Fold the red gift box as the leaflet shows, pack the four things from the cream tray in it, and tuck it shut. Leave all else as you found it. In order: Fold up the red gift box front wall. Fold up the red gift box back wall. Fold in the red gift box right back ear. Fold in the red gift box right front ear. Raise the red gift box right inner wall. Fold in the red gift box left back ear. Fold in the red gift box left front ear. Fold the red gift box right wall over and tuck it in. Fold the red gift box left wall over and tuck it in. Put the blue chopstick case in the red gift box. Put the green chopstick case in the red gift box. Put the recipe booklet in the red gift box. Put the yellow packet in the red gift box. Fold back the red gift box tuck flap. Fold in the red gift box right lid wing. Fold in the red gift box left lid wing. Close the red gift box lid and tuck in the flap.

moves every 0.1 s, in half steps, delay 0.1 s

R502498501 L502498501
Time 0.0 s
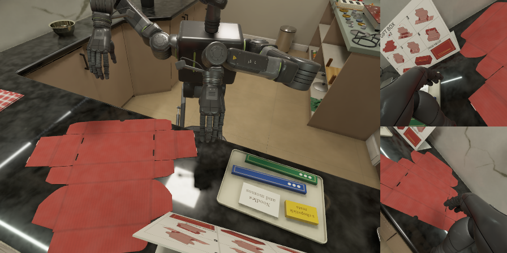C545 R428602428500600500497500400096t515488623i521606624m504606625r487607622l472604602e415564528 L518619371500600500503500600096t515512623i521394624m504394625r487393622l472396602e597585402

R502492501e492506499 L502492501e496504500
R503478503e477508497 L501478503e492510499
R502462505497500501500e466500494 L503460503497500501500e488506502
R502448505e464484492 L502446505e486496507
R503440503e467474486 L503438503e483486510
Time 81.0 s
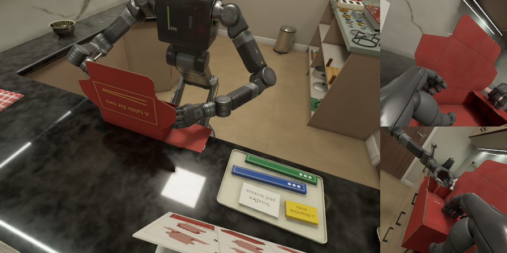C545 R429636431536591479577458452064t515508624i521586625m504588625r488585621l474583611e385623523 L485632402408529525534532588050t515486624i521421626m504420625r487420622l472418609e593630464

R503506497506498500500t500505500i500495500m500495500r500495500l499503498 Lt496504500
R503508499508496501500t500505500i500495500m500495500r500495500l499504498 Lr497501500
R501510498508496501500t499504500i500495500m500495500r500495500l499508498
R499510497508496501500t500499500i500495500m501500500r500495500
R498510499510496502500i500495500r500501500
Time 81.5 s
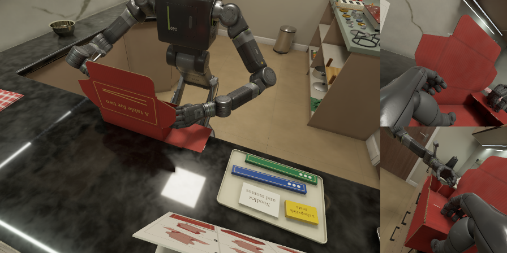C545 R429638431536592485579461452053t515513624i521579625m504583625r488579621l473587610e386622520 L485632402408529525534532588051t515486625i521421626m504420625r487420622l472418609e593630464

R499514502511494505500i500495500m500502500r500501500 Lr498501500l502500501
R498516504512490507500i500499500
R498518506513488510500t500508500i500497500m500497500r500499500 Lt496503499
R498516506513490510500r500499500
R498518506513492510500i500496500 Ll501500500
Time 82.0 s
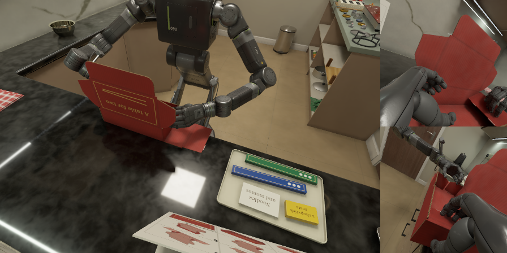C545 R429641432532595496584470454050t515515624i521577625m504583625r488580621l473591609e386620515 L485632402408529525534532588050t515486624i521421626m504420625r488420622l473418610e593630464

R498518506511494511500t500505499i500494499m500497500 Lr497502500l500499500
R498518506511496511500t500505499i500494499m500497500 Ll500499499
R497516503511496511500i500494499m500497499
R497514503510498513500t500503500m500497500
R497512501509498515500t500502500i500495500 Lt495504500
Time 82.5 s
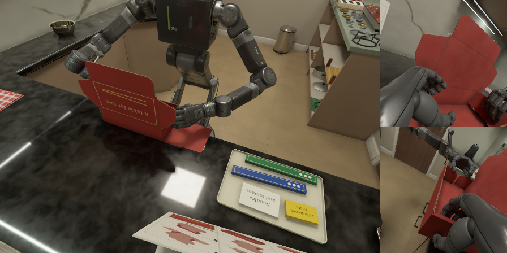C545 R428645434524597507588482456037t515523624i521573625m504579625r488579621l473591609e387618512 L485632402408529525534532588050t515485624i521421626m504420625r488420622l473418609e593630464

R495512502507500514500t500503500i500495500m500498500r500499500 Ll501500500
R496510500505500513500t500504500i500494500m500497500
R495510502507500514500t500506499i500493499m500497500 Lt495504500
R496510500507500514500t500507499i500493499m500496500r500499500
R496506500506500511500t500507498i500492498m500496499
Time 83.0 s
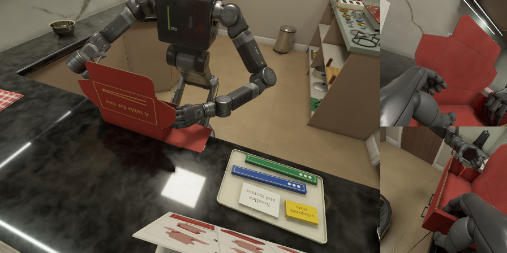C545 R427648434512598513589495455028t516529623i521569625m504575625r488578621l473591609e387616509 L485632401408529525535532588050t515486624i521421626m504420625r488420622l473418609e593630464

R493506501503500508500t500506498i500491498m500496499r500499500l500499500
Rt501506498i500489498r500498500
Rt501507498 Lr497502499
Rt501507498i499488497m500496499r500498500l500498501
Rt501508498r500498500
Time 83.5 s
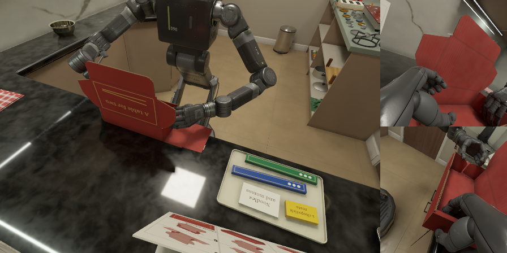C545 R427648434508599515590499455023t516533622i522569625m504573625r488576621l473589609e387615509 L485632401408529525534532588050t515486625i521421626m504420625r488420621l473418609e593630464

Rt501509497i499487497r500498500 Ll501501500
Rt501510497i499487497m500496499r500498500l500501500
Rt501511496i499486497r500498500
Rt501512496i499485496m500495499r500497500 Lr497502501
Rt501513496
Rt502514495i499484496
Rt502515495i500483496m500494499r500497499 Ll501501501
Rt502516494 Lt495503499
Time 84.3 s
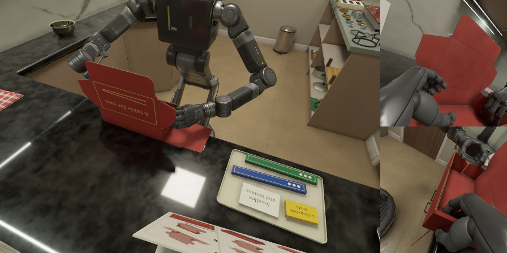C545 R427648434508599515590499456022t515533622i521569625m504572625r488573622l473588610e387615509 L485632401408529525534532588050t515486625i521421626m504420625r488420622l473418609e593630464

Rt502517494i499482495m500494498
Rt502518493
Rt502519492i499481494m500494498 Ll501500500
Rt503520492r500497500
Rt503521492i499480494m500493498 Lr496502499
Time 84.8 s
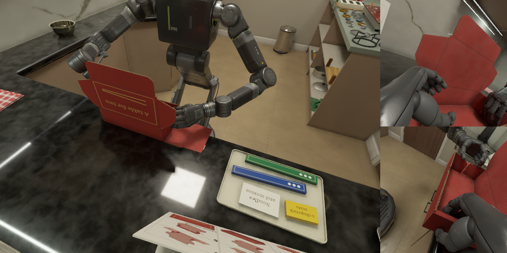C545 R427648434508599515590499456021t515534622i521568625m504571625r488573621l473588610e387615509 L485632401408529525534532588050t515485624i521421626m504420625r488420622l473418610e593630464

Rt503522491r500496499 Lt495504500l501500499
hold
Rt503523490i499479493m500493498r500496499
Rt503526488i500477492m500491497 Lr497501500
R496506500
